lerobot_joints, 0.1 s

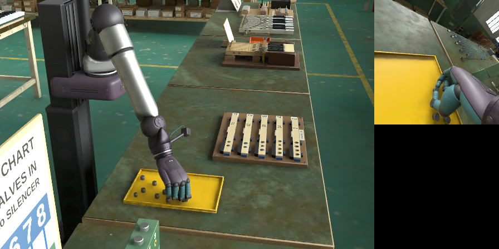R joints 64 63 15 84 65 -4 -82, 456 -477 825, 0 0 -100, 71 -71 0, 2, tips 18 33 106, 19 58 108, 6 43 73, -10 40 65, -21 39 59. Torso joints 739. Base. Camera 697 -1621 1621, -17 89 -42, 98 18 0
{"j1.pos": 63.6, "j2.pos": 62.9, "j3.pos": 15.3, "j4.pos": 83.5, "j5.pos": 65.1, "j6.pos": -4.4, "j7.pos": -82.4, "grip.pos": 3, "thumb_x.pos": 18.1, "thumb_y.pos": 33.1, "thumb_z.pos": 105.9, "index_x.pos": 18.7, "index_y.pos": 57.6, "index_z.pos": 108.0, "middle_x.pos": 5.9, "middle_y.pos": 43.3, "middle_z.pos": 72.7, "ring_x.pos": -9.6, "ring_y.pos": 40.2, "ring_z.pos": 64.6, "little_x.pos": -21.5, "little_y.pos": 39.3, "little_z.pos": 58.5, "t1.pos": 739.1, "forward.pos": 0.0, "left.pos": 0.0, "turn_left.pos": 0.0}

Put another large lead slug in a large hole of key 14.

{"j1.pos": 63.6, "j2.pos": 62.8, "j3.pos": 15.2, "j4.pos": 83.6, "j5.pos": 65.2, "j6.pos": -4.3, "j7.pos": -82.4, "grip.pos": 0, "thumb_x.pos": 18.5, "thumb_y.pos": 37.3, "thumb_z.pos": 103.4, "index_x.pos": 19.3, "index_y.pos": 51.7, "index_z.pos": 104.6, "middle_x.pos": 5.9, "middle_y.pos": 43.3, "middle_z.pos": 69.9, "ring_x.pos": -9.6, "ring_y.pos": 40.2, "ring_z.pos": 61.8, "little_x.pos": -20.4, "little_y.pos": 39.8, "little_z.pos": 55.7, "t1.pos": 739.1, "forward.pos": 0.0, "left.pos": 0.0, "turn_left.pos": 0.0}
